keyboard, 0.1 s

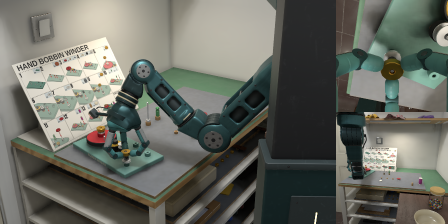R -131 605 1069, 0 100 0, 75 0 66, 24, tips 0 -20 137, 18 10 138, -17 10 137. Base. Camera 664, -1 40 91, 100 2 0

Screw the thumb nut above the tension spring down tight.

> x17 thumb 0 7 -6 index -8 -5 -9 middle 8 -4 -9
